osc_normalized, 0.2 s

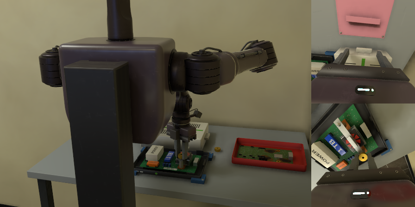R 329 -109 916, -1 0 -100, -50 -87 0, 25. L 620 144 924, 0 0 -100, 100 -1 0, 85. Base. Camera -855 -374 1503, 91 28 -30, 28 -96 -3

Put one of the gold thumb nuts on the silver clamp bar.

[-0.003, 0.000, -0.001, -0.002, 0.003, -0.635, 0.65, 0.000, 0.000, 0.000, 0.000, 0.000, 0.000, -0.55, 0.000, 0.000, 0.000]
